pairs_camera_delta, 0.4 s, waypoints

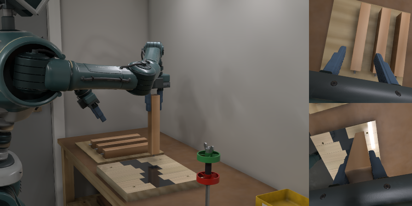R -3 16 1550, 0 98 19, 89 -9 45, 34. L -229 59 1793, 47 80 38, 42 17 -89, 58. Base. Camera 549, 0 -98 -20

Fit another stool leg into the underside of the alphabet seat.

R: position x=+0 y=-1 z=+0 grip=-34 | L: position x=-4 y=+2 z=+3 rotation rx=+0.5 ry=-1.9 rz=+0.7 | base forward=+0 left=+0 turn_left=+0.0
